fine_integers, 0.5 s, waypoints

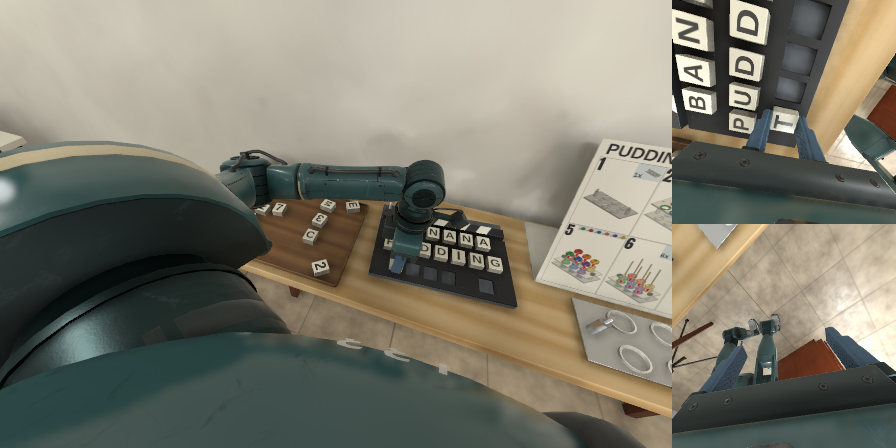R 307 -300 246, 0 1 -100, 0 -100 -1, 110. L 414 192 39, -1 2 -100, -87 -49 -1, 33. Base. Head 45 47. Camera 86 56 509, 48 48 -73, 70 -71 0
30684,-30033,24599,-31350,5,-15,11000,41366,19191,3873,-26959,15807,248,3316,0,0,0,7822,8257

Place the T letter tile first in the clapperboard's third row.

30682,-30027,24604,-31351,4,-16,11000,41363,19200,3117,-26963,15808,229,2816,-13,3,1,7819,8257
